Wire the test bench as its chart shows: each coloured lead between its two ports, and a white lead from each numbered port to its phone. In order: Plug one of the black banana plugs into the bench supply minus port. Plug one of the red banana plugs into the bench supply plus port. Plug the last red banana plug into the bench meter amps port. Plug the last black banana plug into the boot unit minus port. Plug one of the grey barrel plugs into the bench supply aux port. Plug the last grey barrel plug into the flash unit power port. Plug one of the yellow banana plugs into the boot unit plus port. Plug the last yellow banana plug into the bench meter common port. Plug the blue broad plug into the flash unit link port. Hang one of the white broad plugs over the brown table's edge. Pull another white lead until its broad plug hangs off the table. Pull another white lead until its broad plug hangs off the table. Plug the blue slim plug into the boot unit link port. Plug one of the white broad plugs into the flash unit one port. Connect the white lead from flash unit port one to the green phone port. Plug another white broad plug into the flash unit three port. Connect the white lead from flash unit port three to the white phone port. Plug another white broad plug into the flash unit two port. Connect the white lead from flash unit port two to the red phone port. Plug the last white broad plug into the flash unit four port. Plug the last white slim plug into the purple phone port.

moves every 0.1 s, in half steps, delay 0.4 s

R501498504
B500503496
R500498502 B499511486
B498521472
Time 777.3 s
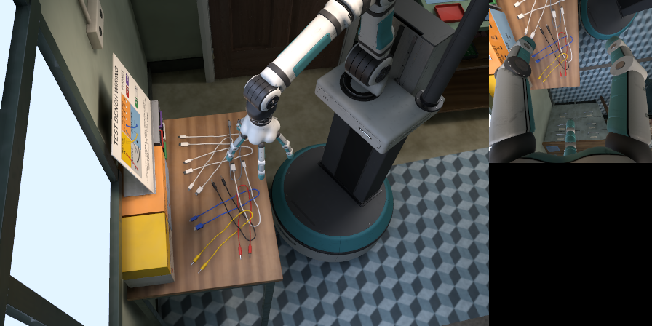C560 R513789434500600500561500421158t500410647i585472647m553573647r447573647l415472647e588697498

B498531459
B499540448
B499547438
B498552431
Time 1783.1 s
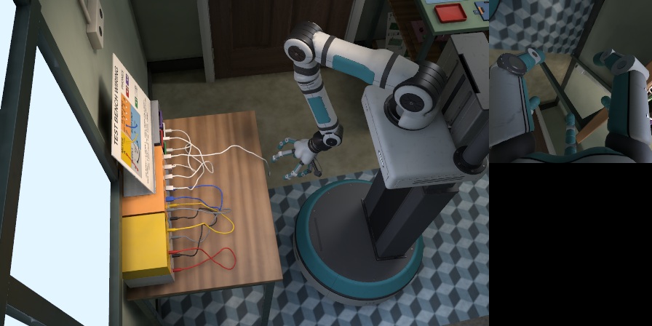C560 R545907489443582504422445529117t500430646i560481647m538552646r462552646l438480646e546761505

R498500488559422477500t500509500i488503500m493490500r507490500l511504500
R490506487553432478500t500509500i489503500m493490500r507490500l511504500
R479512489543446481500t500510500i489504500m493490500r507490500l511504500
R473516493524468489500t500510500i489504500m493490500r507491500l511504500
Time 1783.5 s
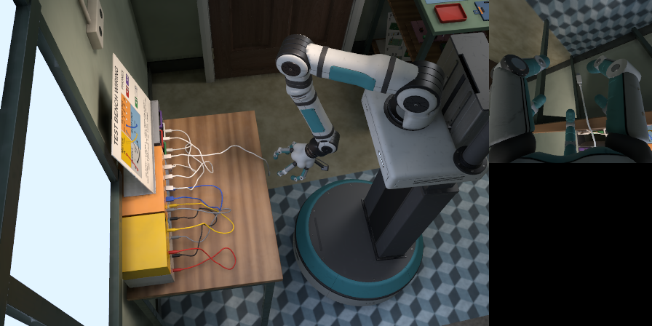C560 R545907486451586514419461456093t500440647i547485647m530541647r470542646l451484647e540759489

R474516497t500511500i489504500m493490500r507491500l511504500
R486510498t500511500i495502500m497496500r506492500l510503500
Rt500512500i495502500m497496500r503496500l505501500
R500498500t500511500m498497500r502497500l504501500
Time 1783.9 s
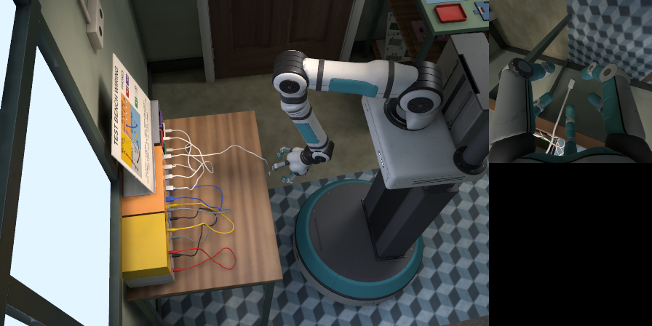C560 R542909484455587521441489420070t500450647i536488647m523531647r477532647l462488647e537759477

Rt500506500i498500500m499499500
Rt500506498i489503496m493491496r507490496l511504496
Rt500501500i499500500m499499500r501499500l501500500
Rt500504500
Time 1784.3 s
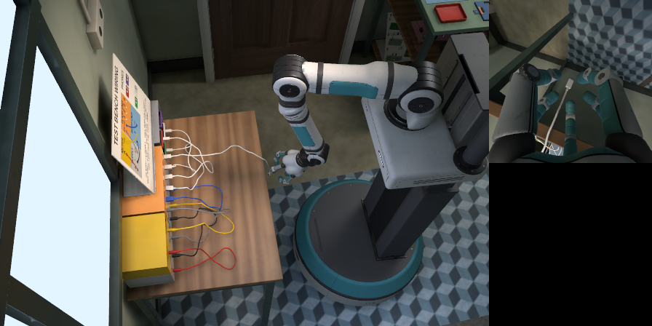C560 R539911484455587521442490419047t500466647i528491647m518524647r483524647l472491647e536760475

Rt500506498i494502497m496494497r504495497l506502497
Rt500500501i503499501m501502501r498502501l498499501
R494506501t500501500i500500499m500499500r500499500l501500500
R486514500502498502500t500499501i505498502m503505502r497505502l495498502
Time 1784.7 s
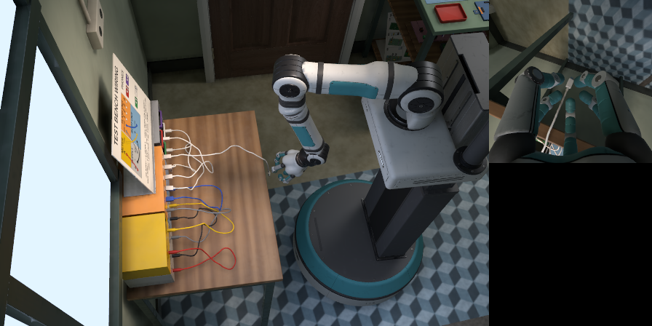C560 R539911484455587521442490419036t500470646i523492645m514520645r486519645l477493645e536760475

R480520500501498504500i503499501m502503501r498503501
R476524501499500506500
R473524505
R473520509
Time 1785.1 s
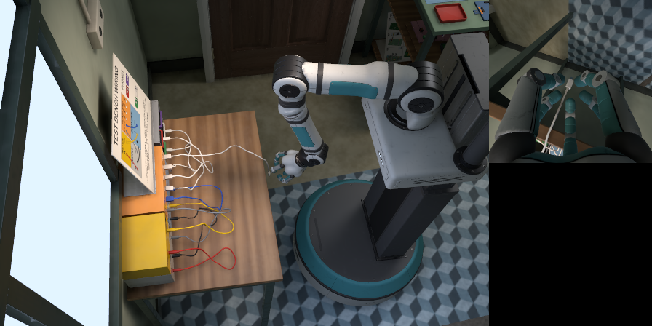C560 R538912484455587521443490419035t500472646i524492645m514520646r485520646l477492646e536760475

R476514511
R483510510l499500500
R491506507
hold
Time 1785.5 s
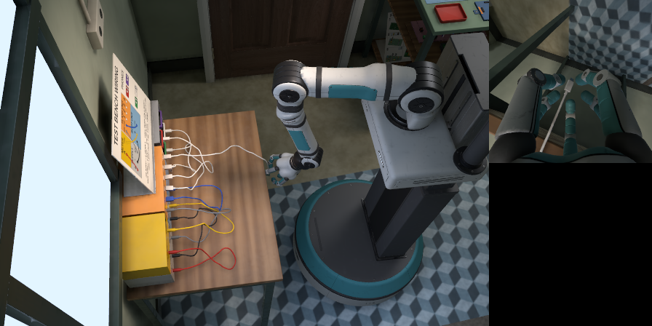C560 R531918484452585521443489419039t500473646i526491646m516522646r484522646l474491646e537766475

R502498500500498502500
hold
R502498500500500500500
hold
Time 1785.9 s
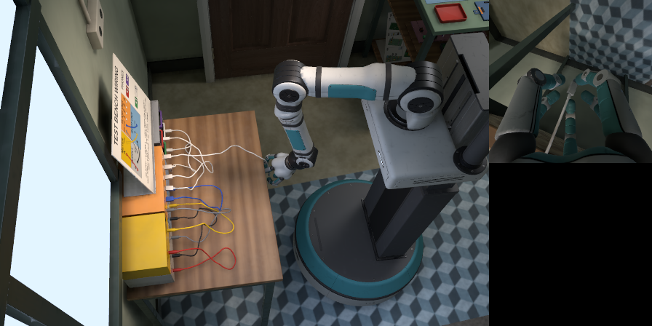C560 R528919486452585521443489419039t500473646i526491646m516522646r484522646l474491646e537766476

hold
R500500500t500503500i497501500m498497500r502497500l503501500
Rt500504500i496502500m497496500r503496500l504501500
R500502500
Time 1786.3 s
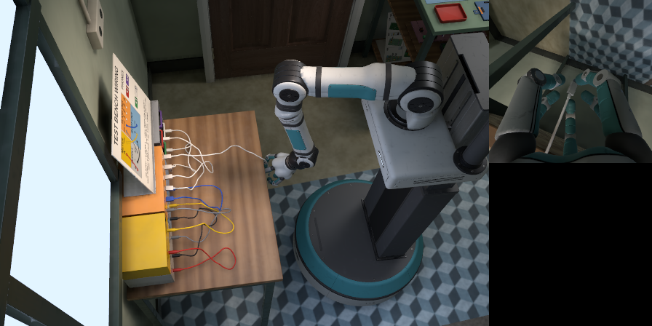C560 R528919486452585521444488418039t500473646i526491646m516522646r484522646l474491646e537767476

Rt500504500i496502500m497496500r503496500l504502500
R500500500t500504500i496501500m497496500r503496500l504502500
Rt500504500i496501500m497496500r503496500l504502500
Rt500504500i495501500m497496500r503496500l505501500
R502498500t500504500i495501500m497496500r503496500l505501500
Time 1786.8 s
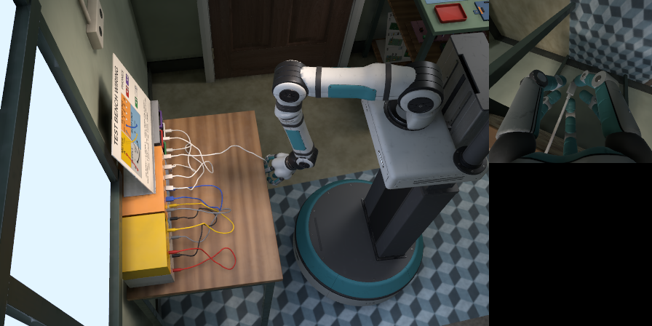C560 R528920486452585521444488418031t500476646i523493646m514519647r486519647l477492646e537767476

Rt500504500i495502500m497496500r503496500l505501500
Rt500504501i495502500m497495500r503495500l505502500
Rt500504501i495502500m497495500r503495500l505502500
Rt500505500i495502500m497495500r503495500l505502500
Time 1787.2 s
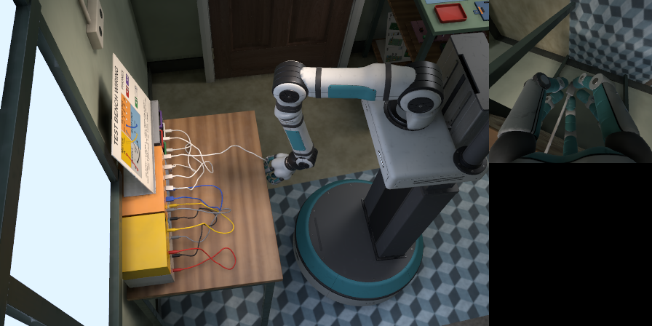C560 R528920486452585521444488418022t500481646i519494647m511515647r489515647l481494647e537767476

Rt500501499i494502499m499499499r504495499l506502499
Rt500503499i497501499m498497499r502498499l502501499
Rt500507496i492503495m494491494r506492494l508503495
Rt500512494i486504491m489485490r509487490l514505491
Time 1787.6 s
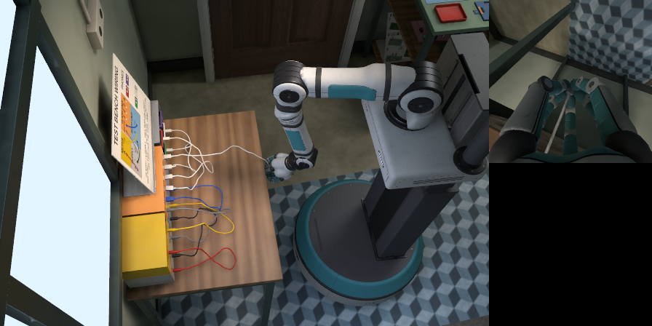C560 R528920485452585521444488418011t500485648i513496647m508511648r492510647l486496647e537767476

Rt500515492i482506488m487482486r512484487l518506488
Rt500514492
hold
hold
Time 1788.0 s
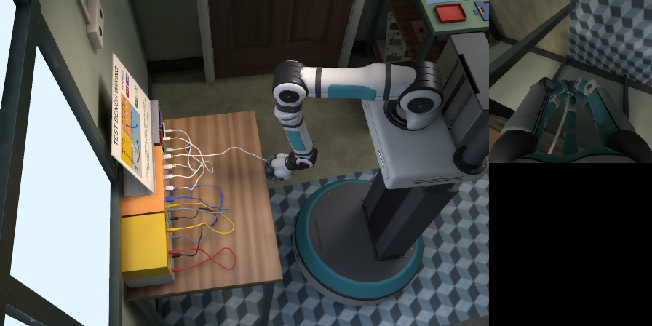C560 R528920485452585521444488418008t500486647i511497647m507510648r494508647l489496647e537767476

R504484500496504501500
R506464501492510503500
R508436503487518504500
R510410503481524508500
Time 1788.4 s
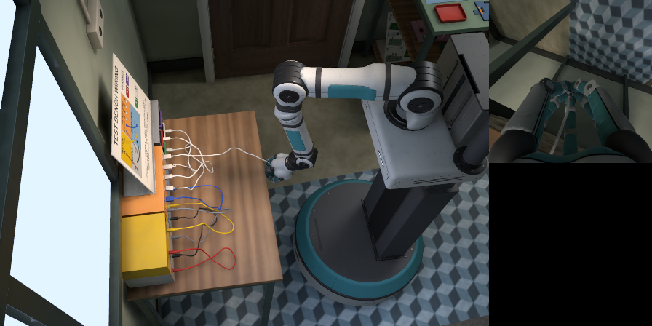C560 R528920485452585521444488418007t500487647i510497646m507509647r494508646l490497646e537767476

R512390501476530511500
R512382503472536513500
R497386510465546520500
R475398519456558529500
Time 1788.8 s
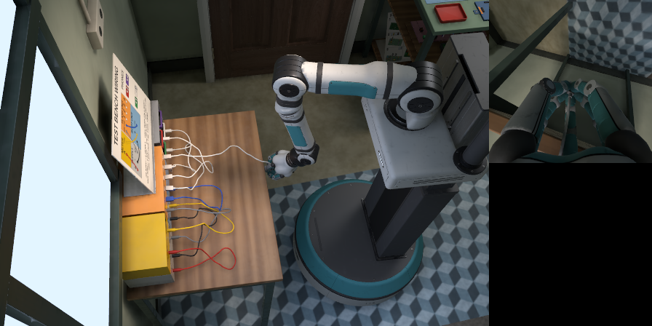C560 R529912486452585520438483424007t500487647i510497646m507509647r494508646l490497646e537760477

R448426528447564536500
R425454533441566537500
R413470538437564538500
R411474537435560538500
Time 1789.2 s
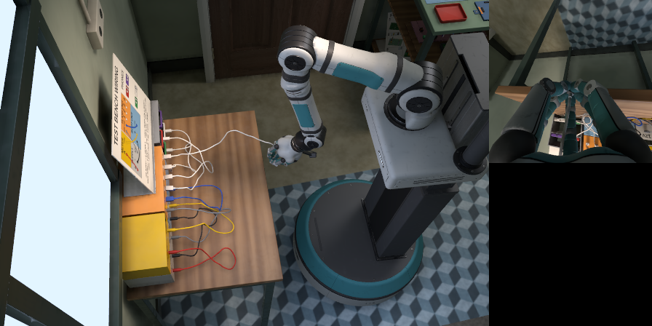C560 R529885487446583515421457455007t500487647i510497646m507509647r494508646l490497646e542731484

R413474538431556538500
R410472539427554537500
R410472539423548535500
R410474539421542535500
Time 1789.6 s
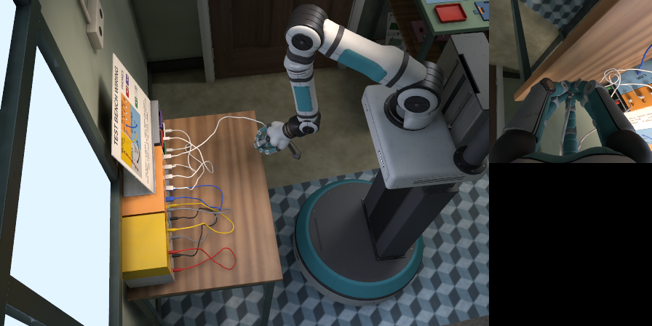C560 R512875494431572510430431520007t500487647i510497646m507509647r494508646l490497646e546729492

R410474539421534533500
R410474539420528528500
R413474538420524526500
R413474538420518524500
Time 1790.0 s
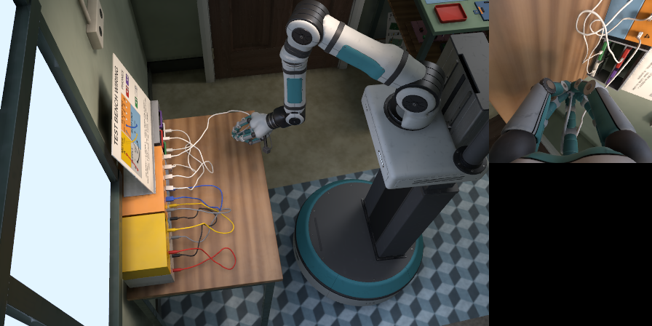C560 R494870501419558504462441571007t500487647i510497646m507509647r494508646l490497646e547731497

R411476535423512523500
R411480533429508519500
R417488522444504513500
R426498511467500508500
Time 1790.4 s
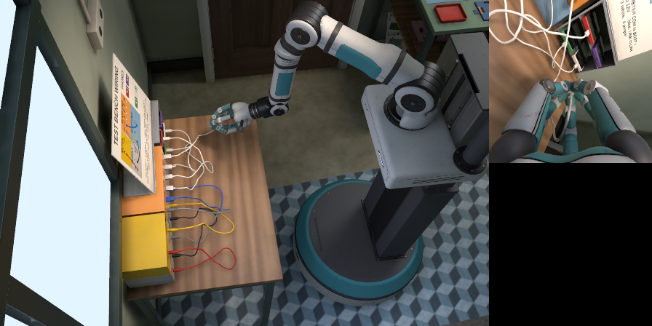C560 R471863509407537494492497600007t500487647i510497646m507509647r494508646l491496646e548741504

R436508500485500504500
R438514494
R446514493
R461510493500500500500
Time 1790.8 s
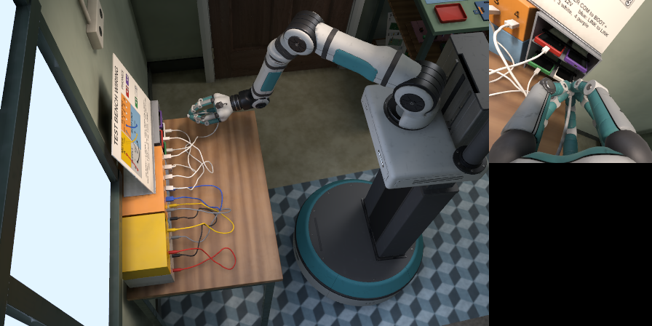C560 R454859515404522485495540592007t500487647i510497646m507509647r494508646l491496646e547751506

R476506495
R490502497
hold
hold
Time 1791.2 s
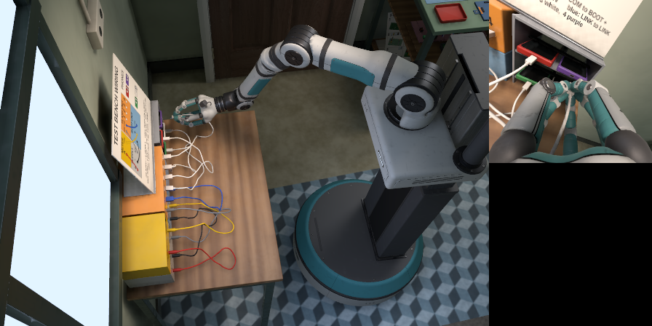C560 R440862515403519483494546589007t500487647i510497646m507509647r494508646l491496646e545761503

hold
hold
R500498498508502503500
R498498498513504508500
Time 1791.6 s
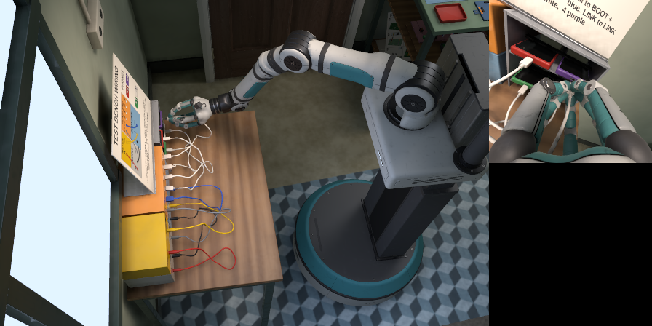C560 R437863514403519483494546589007t500487647i510497646m507509647r494508646l491496646e545763501

R496500498515504508500
R494500497517502508500
R494498497517502508500
R496498498515504508500
R496498498
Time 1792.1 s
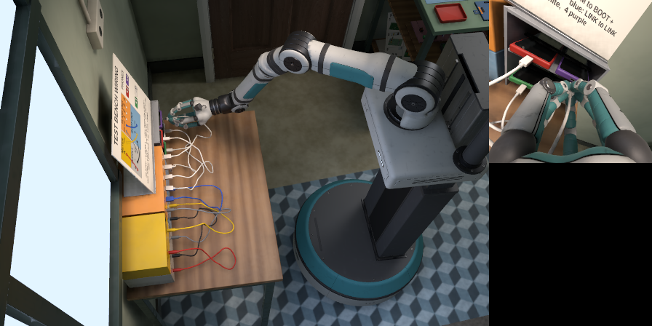C560 R436863514403518485494541591007t500487647i510497646m507509647r494508646l491496646e544764501

R494498497
R494496499
R494498499
R492498499
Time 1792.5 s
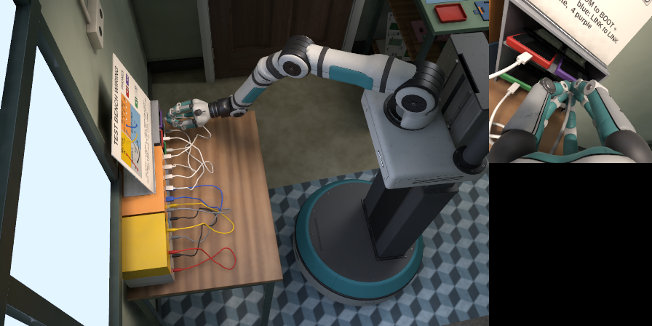C560 R435863514401513489494530595007t500487647i510497646m507509647r494508646l491496646e544767499

R488496499
hold
hold
hold
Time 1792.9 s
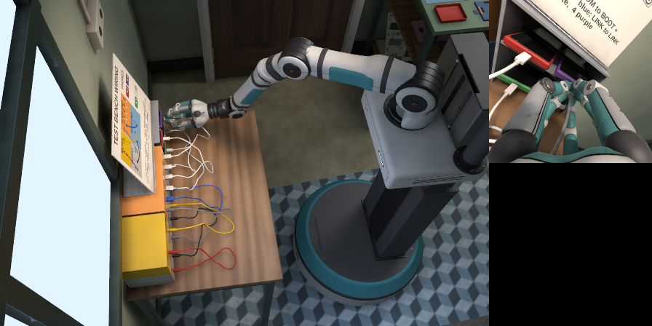C560 R434863513401513490494529596006t500487647i510497646m506509647r494507646l491496646e544768498

R490494497
R486494496
hold
hold
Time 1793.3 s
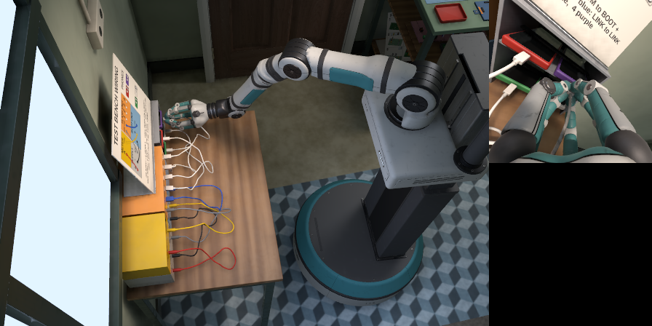C560 R433864514401513490494529596006t500487647i510497646m506509647r494507646l491497646e544768498

R486494496
R484494496
R486496496
hold
